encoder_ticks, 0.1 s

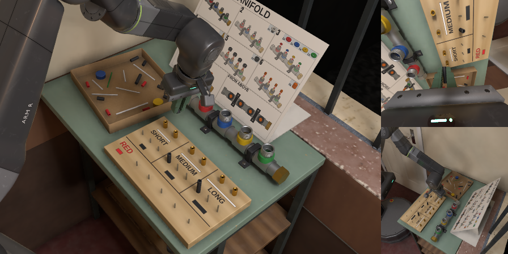R joints 8 49 73 17 56 104, 625 -90 126, 9 24 -97, -85 53 5, 9. Torso joints 471. Base. Camera -67 -443 855, 63 29 -72, 47 -88 7
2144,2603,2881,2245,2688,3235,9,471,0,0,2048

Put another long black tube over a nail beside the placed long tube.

2231,2584,2916,2349,2699,3075,0,471,0,0,2048
